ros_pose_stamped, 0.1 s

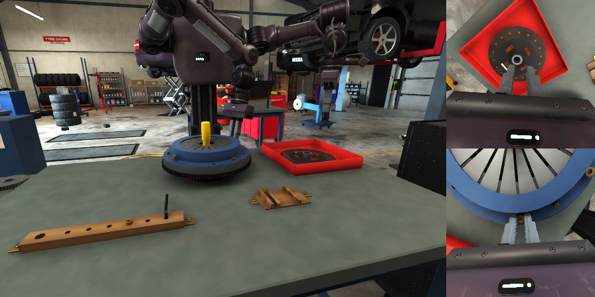R 334 49 942, 12 -19 -97, -86 -51 0, 12. L 423 350 1046, 0 0 -100, 77 -63 0, 20. Base. Camera 1068 -154 1135, -93 21 -29, 22 98 -1
right_pose: {position: {x: 0.3338, y: 0.0488, z: 0.9417}, orientation: {x: 0.863, y: -0.493, z: 0.100, w: 0.056}}
right_gripper: {position: 0.0115}
left_pose: {position: {x: 0.4234, y: 0.3501, z: 1.0457}, orientation: {x: 0.904, y: 0.428, z: 0.000, w: 0.001}}
left_gripper: {position: 0.0200}
base: {forward: 0.0000, left: 0.0000, turn_left: 0.000}

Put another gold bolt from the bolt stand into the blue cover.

right_pose: {position: {x: 0.3339, y: 0.0496, z: 0.9371}, orientation: {x: 0.862, y: -0.493, z: 0.100, w: 0.055}}
right_gripper: {position: 0.0000}
left_pose: {position: {x: 0.4233, y: 0.3501, z: 1.0458}, orientation: {x: 0.904, y: 0.428, z: 0.000, w: 0.001}}
base: {forward: 0.0001, left: -0.0002, turn_left: 0.000}
